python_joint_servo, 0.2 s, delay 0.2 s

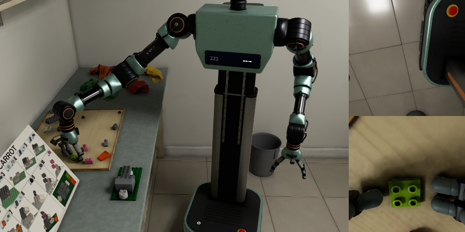R joints 21 45 50 42 -82 86, 446 -621 810, 0 1 -100, -39 -92 -1, 47, tips 0 -33 130, 12 32 131, -12 32 131. L joints -52 13 102 10 -50 93, 66 300 639, 0 0 -100, 0 -100 0, 126, tips 0 75 145, 12 -74 147, -12 -74 147. Torso joints 767. Base. Camera 1461 170 1681, -83 -26 -49, -29 96 -2
right.servo_j([0.372, 0.779, 0.870, 0.729, -1.423, 1.496])
right.gripper.move(0.047)
right.move_thumb(0.000, -0.033, 0.130)
right.move_index(0.012, 0.032, 0.131)
right.move_middle(-0.012, 0.032, 0.131)
left.servo_j([-0.900, 0.222, 1.777, 0.181, -0.877, 1.625])
left.gripper.move(0.126)
left.move_thumb(0.000, 0.075, 0.145)
left.move_index(0.012, -0.074, 0.147)
left.move_middle(-0.012, -0.074, 0.147)
torso.move(0.767)
base.move(0.000, 0.000, 0.000)

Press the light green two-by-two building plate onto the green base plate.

right.gripper.move(0.031)
right.move_thumb(0.000, -0.024, 0.130)
right.move_index(0.012, 0.023, 0.131)
right.move_middle(-0.012, 0.023, 0.131)
